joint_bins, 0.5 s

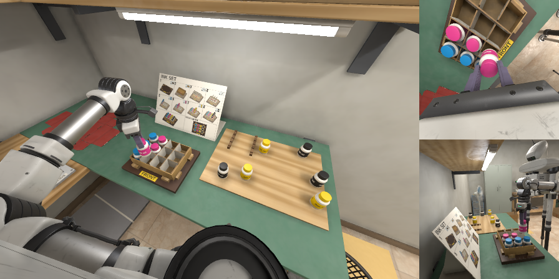R joints -97 98 83 97 81 97 54, 585 389 183, -1 -1 -100, -82 -58 1, 35. Torso joints 629. Base. Head 14 46. Camera 248 19 622, 68 17 -72, 24 -97 0

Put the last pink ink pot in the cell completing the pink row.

127 118 140 132 139 117 127 70 128 128 128 128 128 128
